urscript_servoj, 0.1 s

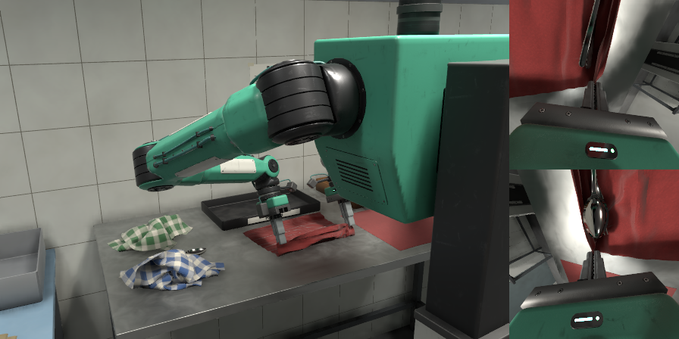R joints 70 42 -102 101 93 -82 -32, 437 -203 45, -44 -1 -90, 90 1 -44, 2. L joints 65 23 -94 93 90 -85 -20, 441 46 44, -43 -1 -90, -90 0 43, 3. Torso joints 781. Base. Camera -508 642 567, 85 -46 -27, -48 -87 -3
servoj([1.2249, 0.7312, -1.7756, 1.7606, 1.6203, -1.4296, -0.5606]) # right
rq_move(250) # right
servoj([1.1327, 0.4017, -1.6485, 1.6246, 1.5766, -1.4857, -0.3515]) # left
rq_move(249) # left
set_torso([0.781])
set_base([0.000, 0.000, 0.0000])

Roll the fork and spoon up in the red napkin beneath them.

servoj([1.2270, 0.6755, -1.7834, 1.6247, 1.7433, -1.4989, -0.6555]) # right
rq_move(246) # right
servoj([1.1197, 0.3579, -1.6310, 1.4837, 1.6777, -1.5565, -0.4476]) # left
rq_move(245) # left
